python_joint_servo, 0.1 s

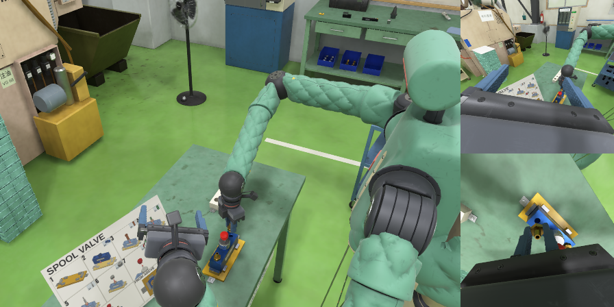R joints 82 23 -108 115 -107 73 -141, 572 64 113, 0 1 -100, -83 55 1, 23. L joints 3 46 41 131 -71 75 -37, 533 458 567, 59 -78 -19, -80 -54 -27, 110. Torso joints 828. Base. Camera 174 921 1169, 34 -72 -60, -90 -43 1
right.servo_j([1.429, 0.398, -1.893, 2.005, -1.864, 1.282, -2.458])
right.gripper.move(0.023)
left.servo_j([0.048, 0.801, 0.714, 2.286, -1.232, 1.309, -0.654])
left.gripper.move(0.110)
torso.move(0.828)
base.move(0.000, 0.000, 0.000)

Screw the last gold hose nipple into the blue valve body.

right.servo_j([1.414, 0.395, -1.903, 1.995, -1.881, 1.272, -2.458])
right.gripper.move(0.018)
